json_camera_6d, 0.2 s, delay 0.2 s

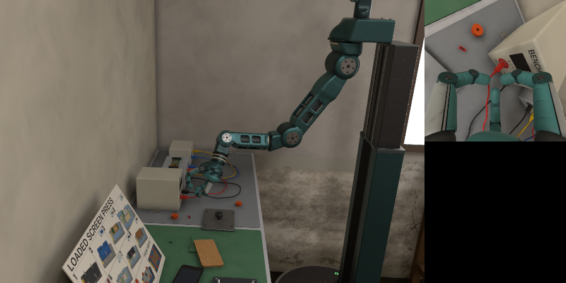R -75 199 1622, -64 72 27, -30 -56 77, 21, tips 0 -19 136, 16 9 137, -16 9 136. Base. Camera 791, 3 -95 -33
{"arm": {"position": [-0.075, 0.199, 1.622], "rotation": [-0.707, -0.410, -0.576, -0.302, -0.562, 0.770], "gripper": 0.021, "thumb": [0.000, -0.019, 0.136], "index": [0.016, 0.009, 0.137], "middle": [-0.016, 0.009, 0.136]}, "base": [0.000, 0.000, 0.000]}

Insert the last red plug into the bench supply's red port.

{"arm": {"position": [-0.059, 0.166, 1.606], "rotation": [-0.687, -0.417, -0.596, -0.337, -0.543, 0.769], "gripper": 0.040, "thumb": [0.000, -0.028, 0.136], "index": [0.025, 0.015, 0.137], "middle": [-0.025, 0.014, 0.136]}, "base": [0.000, 0.000, 0.000]}
